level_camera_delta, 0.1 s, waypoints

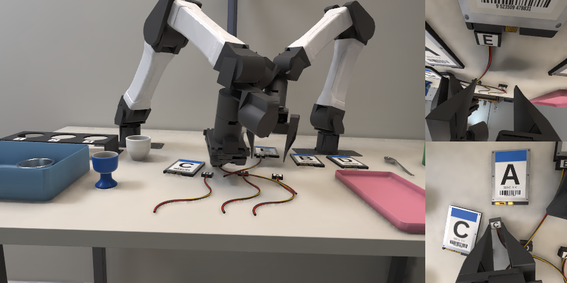R 21 204 680, -7 94 32, 98 2 17, 23. L 146 194 708, -16 77 -62, 97 1 -24, 75. Camera 224, 1 23 97, 100 -4 0

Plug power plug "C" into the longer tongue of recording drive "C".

R502464500489500498495 L500502500500500500500
